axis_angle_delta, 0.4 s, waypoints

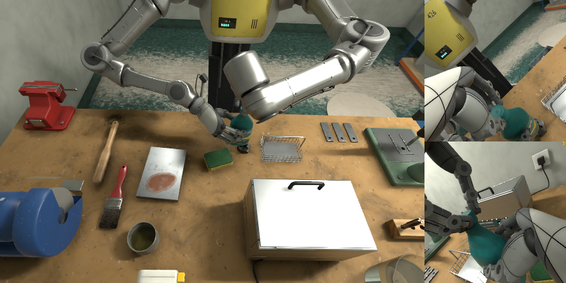R 522 -3 137, -15 87 -47, 99 17 0, 41, tips 14 22 134, 26 79 135, 6 80 135, -11 77 131. L 520 2 229, -1 0 -100, 98 -22 -1, 20, tips 15 -30 134, 25 -67 136, 5 -66 136, -11 -60 131. Camera 1007 -113 721, -58 2 -81, -1 100 3

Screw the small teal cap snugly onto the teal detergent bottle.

right position: -0.1 0.0 0.1; rotation: 0.43 -0.36 0.83 0.1; gripper: 2.6; thumb: -0.2 4.4 -1.7; index: -0.2 -2.5 -0.7; middle: -0.1 -1.5 -0.4; ring: 0.0 -0.7 -0.1
left position: 0.1 0.2 -0.1; rotation: 0.00 -0.01 -1.00 51.7; gripper: 0.5; thumb: 0.1 -4.1 -1.9; index: -0.4 3.2 -1.7; middle: 0.1 1.5 -0.7
